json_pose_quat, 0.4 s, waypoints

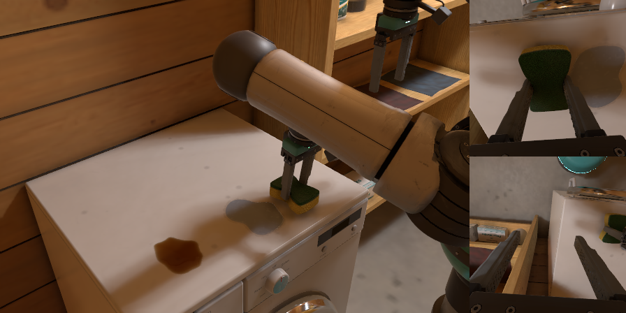R 353 -201 1092, 0 0 -100, 0 100 0, 80. L 394 22 892, 12 0 -99, 0 100 0, 42. Camera -123 608 1481, 65 -53 -55, -64 -77 -1
{"right": {"position": [0.353, -0.201, 1.092], "rotation": [0.000, 0.001, 1.000, 0.000], "gripper": 0.080}, "left": {"position": [0.394, 0.022, 0.892], "rotation": [0.060, -0.001, 0.998, -0.001], "gripper": 0.042}}

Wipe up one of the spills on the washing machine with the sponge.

{"right": {"position": [0.354, -0.201, 1.092]}, "left": {"position": [0.394, 0.026, 0.880], "rotation": [0.058, -0.001, 0.998, -0.001], "gripper": 0.041}}
